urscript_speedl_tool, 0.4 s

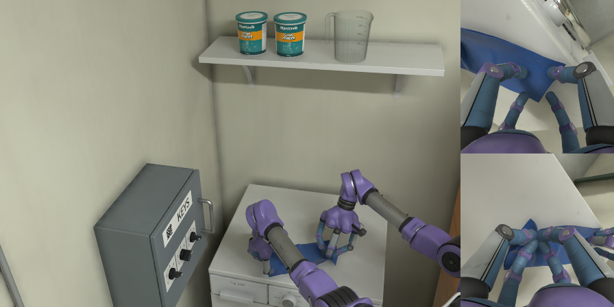R 284 1197 1297, -28 94 -21, -90 -19 38, 6, tips 0 -14 176, 12 2 175, 1 11 174, -8 -2 172. L 84 1206 1284, 15 95 27, -25 30 -92, 59, tips 0 39 179, 39 0 179, 0 -39 179, -39 0 179. Camera 2087, -3 51 86, 100 6 0

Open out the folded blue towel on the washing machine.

speedl(in_tool([0.002, 0.002, 0.007, 0.00, 0.01, 0.00]), a=5) # right
rq_move(255) # right
set_thumb([0.000, 0.000, 0.000]) # right
set_index([0.000, 0.000, 0.000]) # right
set_middle([0.000, 0.000, 0.000]) # right
set_ring([0.000, 0.000, 0.000]) # right
speedl(in_tool([-0.003, 0.004, -0.001, 0.00, 0.00, 0.00]), a=5) # left
rq_move(174) # left
set_thumb([0.000, 0.000, 0.000]) # left
set_index([0.000, 0.000, 0.000]) # left
set_middle([0.000, 0.000, 0.000]) # left
set_ring([0.000, 0.000, 0.000]) # left
